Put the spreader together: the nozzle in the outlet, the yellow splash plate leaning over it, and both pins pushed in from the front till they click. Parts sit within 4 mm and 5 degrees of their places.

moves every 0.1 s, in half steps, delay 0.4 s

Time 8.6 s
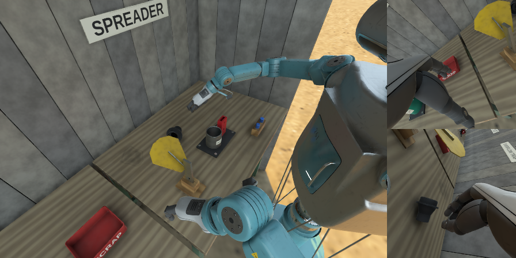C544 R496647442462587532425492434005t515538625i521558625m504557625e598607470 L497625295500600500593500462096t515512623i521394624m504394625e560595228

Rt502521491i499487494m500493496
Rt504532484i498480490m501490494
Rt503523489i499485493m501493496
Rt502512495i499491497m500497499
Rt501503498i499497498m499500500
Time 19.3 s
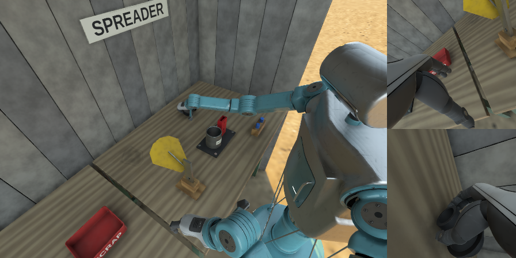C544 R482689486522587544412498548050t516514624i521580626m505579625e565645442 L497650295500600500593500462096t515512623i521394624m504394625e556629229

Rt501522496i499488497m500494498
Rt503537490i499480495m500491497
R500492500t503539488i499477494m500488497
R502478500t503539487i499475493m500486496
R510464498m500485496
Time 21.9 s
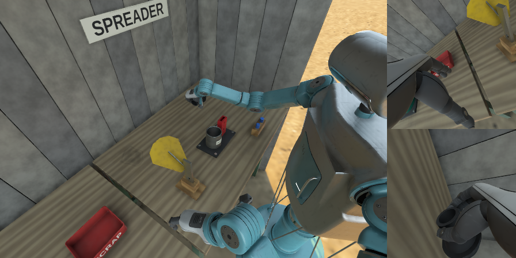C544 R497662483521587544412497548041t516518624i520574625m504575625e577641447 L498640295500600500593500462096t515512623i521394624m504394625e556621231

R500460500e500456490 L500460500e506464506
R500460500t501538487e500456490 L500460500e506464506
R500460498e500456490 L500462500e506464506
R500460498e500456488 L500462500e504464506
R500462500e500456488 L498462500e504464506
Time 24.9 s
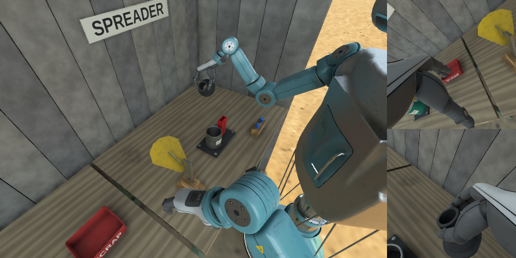C544 R509622451488592463407503538041t514518624i520573625m504575625e584626433 L497615295500600500593500462096t515512623i521394624m504394625e559600235

R521506458464494515500e548532495
R521512458464494515500e554534493
R519530456464496515500e564536487
R519548456464496515500e572538481
R519570456462494515500e578536479
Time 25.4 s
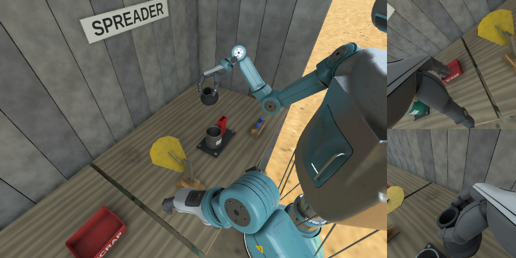C544 R514623439478573435405501533041t514518624i521573625m504575625e594635430 L497615295500600500593500462096t515512623i521394624m504394625e559600235

R517586458464494513500e578528483
R513584470476498508500e562516489
R508572484486500506500e540508497
R504542494e518504502
R502516498t505538487
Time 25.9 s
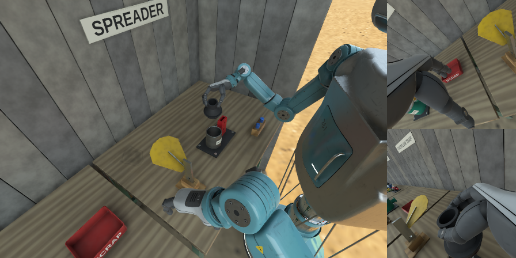C544 R519634426474543414404498528041t514518624i521573625m503575625e613644426 L497615295500600500593500462096t515512623i521394624m504394625e559600235

hold
hold
R500504500496498500500
R500510500494498500500
R498516502494500500500
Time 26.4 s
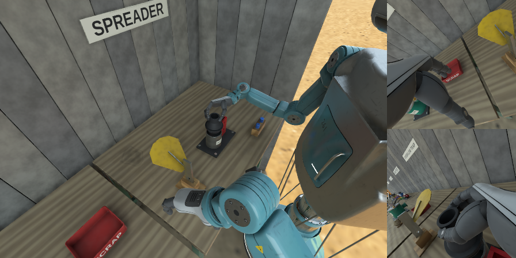C544 R521646423473534410404497528041t514518624i521573625m503575625e619645425 L497615296500600500593500462096t515512623i521394624m504394625e559600235

R500520500494500500500
R500522500
R500526500e506498510
R500528500e508496518
R502530500500500498500e506496510 L500500500
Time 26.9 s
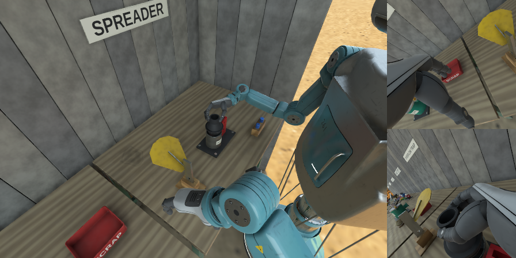C544 R520648423474531409404498527041t515518624i521573625m503575625e618645425 L497615296500600500593500462096t515512623i521394624m504394625e559600235

R502518500e500498502
R500506500
hold
hold
R500500500t502520496i500488498m501492498
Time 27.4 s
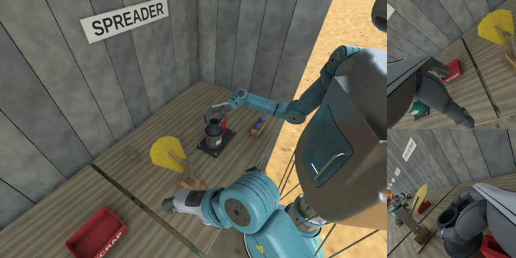C544 R521656423474529408404499527041t515518624i521573625m503575625e619644426 L497615296500600500593500462096t515512623i521394624m504394625e560600235

R500498500t500501500i500499500m500499500
R500496500t500499500i500501500m500501500
Rt500499500i500502500m499502500
R500496500t501499500i500502500m500502500
R500492500t501498500i500503500m500503500
R500478500t501492500i500508500m500508500
R500460500t501489500i500513500m500512500
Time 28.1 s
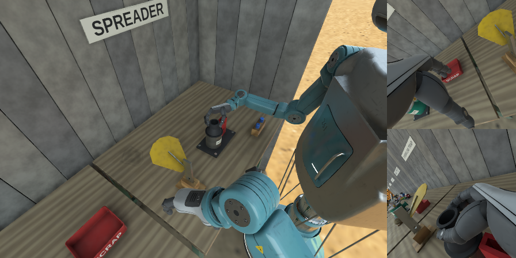C544 R520656423474529408404499527045t514515625i521574625m504576625e619644426 L497615295500600500593500462096t515512623i521394624m504394625e560600235

R500444500t500491500i500510500m500509500
R500438500t500496500m501504500
R500458500
hold
hold
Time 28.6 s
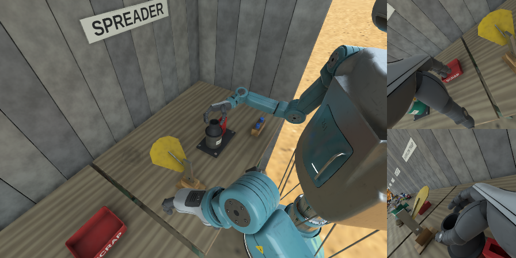C544 R520649423474530408404499527064t515507625i521585625m503586626e620644428 L497615295500600500593500462096t515512623i521394624m504394625e560600235

R500500500
hold
Rt500499500i499503500m500495498
Rt500493500i497509500m500478490
Rt500487500i495514500m501463472
Rt500485498i495514498m502463460
Ri498509498m500477462
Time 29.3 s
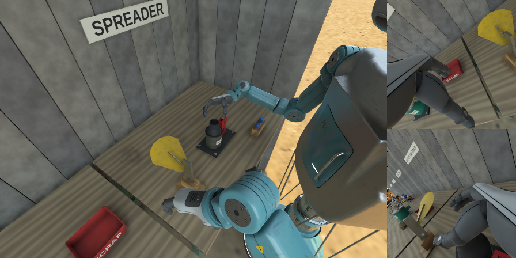C544 R521642423474529408404499527069t515505625i521588625m504588626e620644429 L497615295500600500593500462096t515512623i521394624m504394625e560600235

Rm501491476
Ri498501500m501497492
Rt500499500i499500500m500500495
Rm500500497
hold
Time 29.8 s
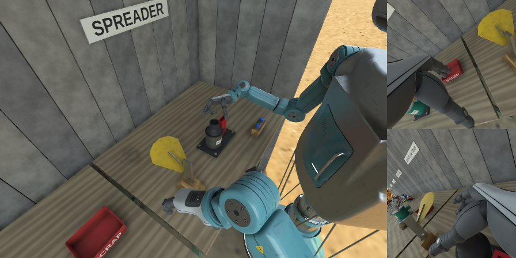C544 R521642423474529408404499527071t515489623i517605624m506544582e620644429 L497615295500600500593500462096t515512623i521394624m504394625e560600235

hold
hold
hold
hold
hold
